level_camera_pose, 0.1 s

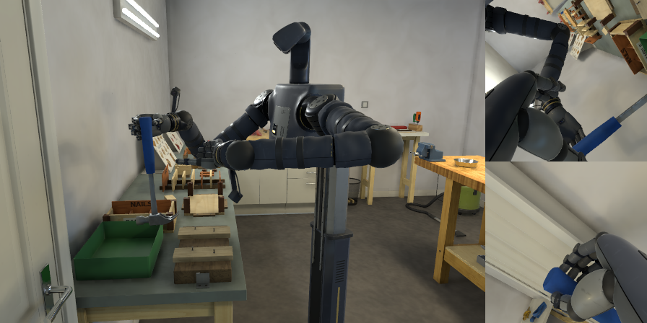R -282 130 1066, 16 0 -99, -99 -1 -16, 26, tips 15 26 124, 20 68 125, 4 66 125, -12 65 121, -28 64 109. L -144 225 999, -93 9 36, -37 -15 -92, 96, tips 15 12 123, 21 -106 124, 4 -106 125, -13 -107 122, -28 -104 102. Base. Camera 568, 0 22 97, 100 0 0
R429533516516500401401499484026t500500500i500500500m500500500r500500500l500500500 L464556500407509536463485408096t500500500i500500500m500500500r500500500l500500500 B500500500

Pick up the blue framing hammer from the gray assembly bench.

R430532516516500401401500484011t505530489i500481493m501490496r500498500
